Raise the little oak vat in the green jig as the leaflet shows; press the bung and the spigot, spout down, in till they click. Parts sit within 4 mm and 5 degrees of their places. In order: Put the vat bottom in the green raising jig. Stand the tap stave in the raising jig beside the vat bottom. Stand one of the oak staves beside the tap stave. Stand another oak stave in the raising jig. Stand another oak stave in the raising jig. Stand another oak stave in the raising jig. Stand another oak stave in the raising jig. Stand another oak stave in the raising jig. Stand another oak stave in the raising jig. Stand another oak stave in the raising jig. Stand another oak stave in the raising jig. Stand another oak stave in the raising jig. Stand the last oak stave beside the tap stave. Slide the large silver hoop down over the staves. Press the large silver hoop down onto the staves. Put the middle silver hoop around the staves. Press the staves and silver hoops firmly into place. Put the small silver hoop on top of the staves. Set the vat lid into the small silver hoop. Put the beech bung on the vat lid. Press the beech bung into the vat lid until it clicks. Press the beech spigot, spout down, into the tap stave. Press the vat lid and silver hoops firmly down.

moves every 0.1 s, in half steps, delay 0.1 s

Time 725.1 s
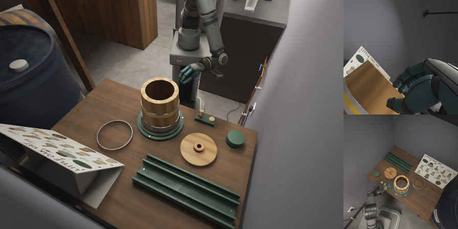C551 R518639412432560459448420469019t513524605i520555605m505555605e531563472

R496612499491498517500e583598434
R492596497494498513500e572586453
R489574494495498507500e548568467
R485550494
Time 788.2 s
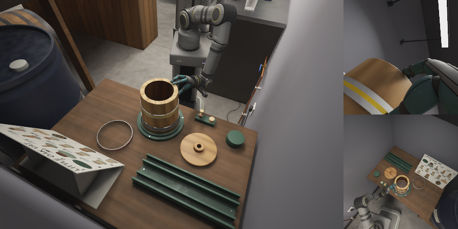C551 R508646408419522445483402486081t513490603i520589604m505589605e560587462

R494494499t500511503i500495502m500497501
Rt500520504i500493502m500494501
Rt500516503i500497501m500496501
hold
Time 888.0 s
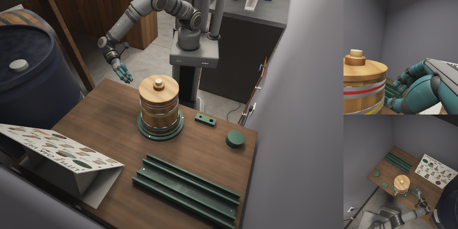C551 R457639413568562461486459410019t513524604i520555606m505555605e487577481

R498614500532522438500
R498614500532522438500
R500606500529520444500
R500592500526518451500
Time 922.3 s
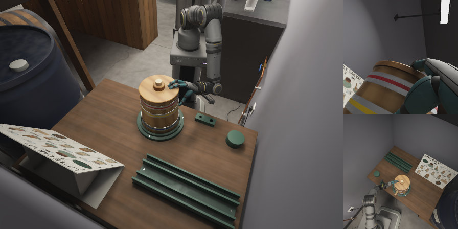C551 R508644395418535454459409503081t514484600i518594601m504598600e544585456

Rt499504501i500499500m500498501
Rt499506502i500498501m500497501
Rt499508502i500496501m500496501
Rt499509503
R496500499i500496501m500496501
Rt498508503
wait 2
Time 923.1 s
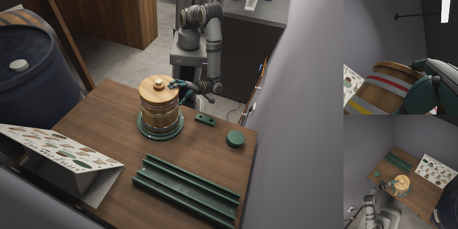C551 R508644395419535454458409503081t514485601i518593601m504596601e544585457

Rt498509503i500497502m500496502
Rt498507502i500498501m500497501
R494504499t500501500i500502499m500501499
R494506497t498495497i500507496m500504497
R494508497t501492496i500508496m500505497
R494506499502504498500t498493496
R493502503509510495500t498494495i500504497m500504498
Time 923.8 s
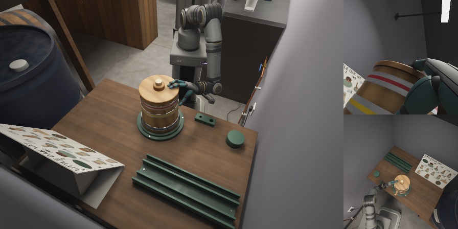C551 R508645395419535454459409503081t514481599i518599598m504600599e544585456

R493500505513516492500t498497497
R493498507518520491500i499502498m500501499
R495498507515518494500t500502501i499500500m500499500
R495498505t500505503i500495503m500497501
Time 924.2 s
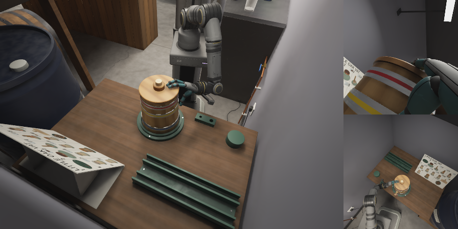C551 R507645396417541462456410501081t512475595i518603595m504604597e543585456

R495496503504506501500t500499500i500499501m500498502
R498496502502502502500t500502502i500496503m500496503
Rt500506504i500496503m500496503
R500496500t500509505m500495503
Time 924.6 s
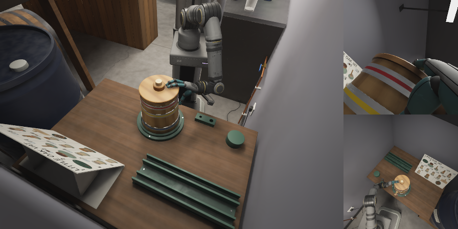C551 R506645397415543469455411499081t512477596i518601597m504601598e543584457

R500496500500500502500t500502501i500495503m499500500
Rt500502500i500497501m500498500
R498496500t500503501i500497501m500497500
Rt500506503i500496502m500496502
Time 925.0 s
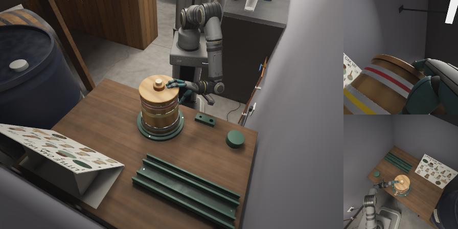C551 R506644397415542469456410499081t513479598i518596600m503599600e543584457

R498496502t500507503i500496502
Rt500508503i500496502
Rt499509503m500497501
Rt499507503i500497501
hold
R496498499
Ri500498501
hold
Rt499507503
hold
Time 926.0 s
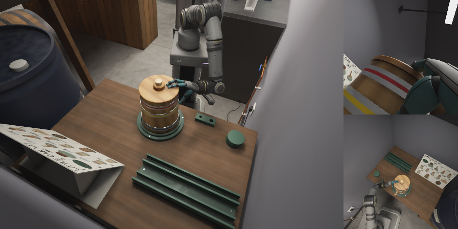C551 R507644397415542469456410500081t513480598i518595601m504597601e543584457

hold
hold
R498498502
hold
R498496502
hold
R496496499t498508503
hold
Ri500499500
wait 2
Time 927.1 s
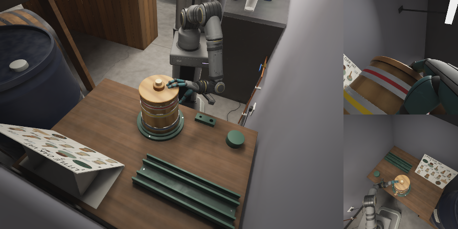C551 R507644397415542469456410499081t513480599i518594601m503596601e543584457

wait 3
R496498501500500500500
Rt499508503
hold
Rt500506502i500496502m500498501
Rt500506502
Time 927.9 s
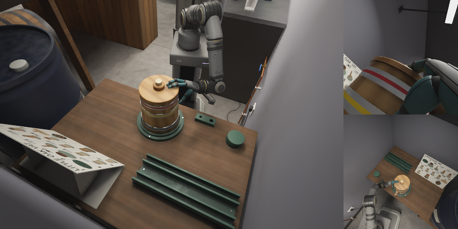C551 R507643397415542468456410499081t513482599i518593602m504595602e543583457

Rm500497501
Rt499506502i500496501m500497501
Rt499506502i500496501
hold
hold
R492502499
Ri500496502m500497501
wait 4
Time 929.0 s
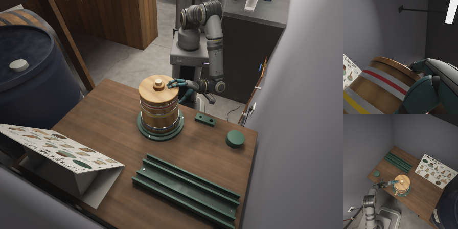C551 R507643397415542468456410499081t514484600i518592603m504594603e543583457

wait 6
R494502499t499504501i500498500m500498500
R496502499t500499500i500503498m500503498
R498502500t500494497i500509495m500507496
R502500500t499492496i500510494m500508495
R512496504502498500500t499493495
R519490509504494501500t497496497
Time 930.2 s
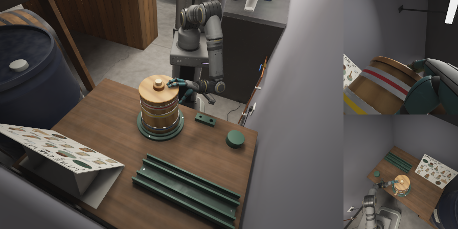C551 R507643397415542469456410500081t514479598i518599599m503600599e544583457

R514488529510482504500t499499498
R503488547515468508500
R486492563520456511500
R473498567522450512500
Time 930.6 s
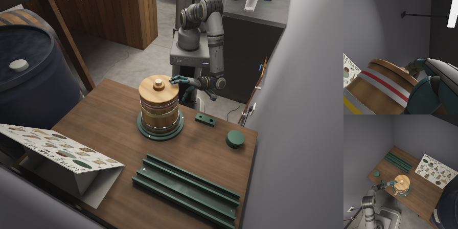C551 R510642400417542463458410492081t513475595i518602596m503603597e544579460

R458506560524450512500
R449512551524452512500
R450514535521460509500t500500501
R456514521515468506500
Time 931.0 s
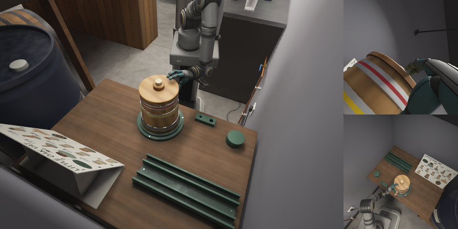C551 R504642410427542446471410469081t513475595i518602596m503603597e542570466

R465514505510482504500
R473514494
hold
R491504494
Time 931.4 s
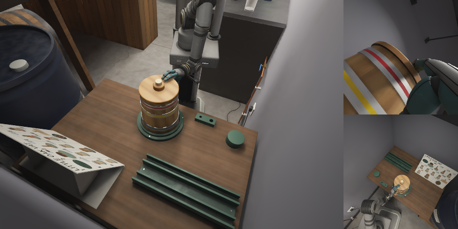C551 R498645412434544439478411459081t513476596i518602596m503603597e539570466

hold
hold
R498502498498498500500t500502501i500499501
R499502496498498502500t500506503i500496502m500498501
R499500496496500501500
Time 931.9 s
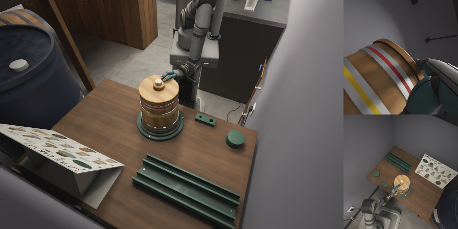C551 R498645411434544439479411459081t513476596i518603596m503603597e538570465

R500500498498500502500t500505502i500496502m500498501
R500498498498500502500
Rm500499500
R500496500t501504501i500498501
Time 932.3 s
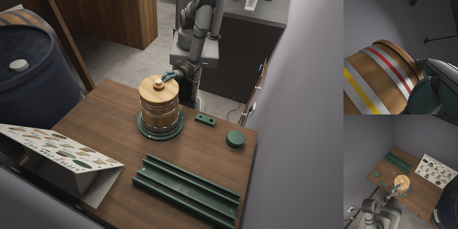C551 R498645411434542438480410461081t512480597i518599598m503601598e539571464

Rt501504502i500498501m500498501
Ri500498501
R498496498t500504502
R498496498
Rt500505503i500499501
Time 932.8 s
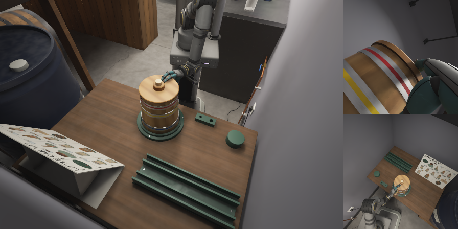C551 R498644411434542438480410461081t512480598i518598598m504599599e539571465

R498496500t500505502i500498501
Rt501505502i500498501m500499500
Rt501506503i500498501m500499501
Ri500498501
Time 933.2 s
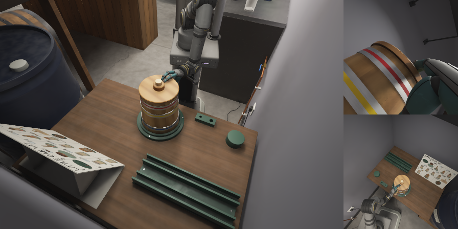C551 R498644411434542438480410461081t512480598i518596599m504598599e539571465

Rt500507503i500498501m500499501
Rt500508503i500497501m500498501
Rt500506503i500499501m500499501
hold
R496500497500500500500t501506502i500498501
R498500500t501505502i500499501
R500500502t500502501i500501500m500501500
R499500504t500499500i500502499m500502499
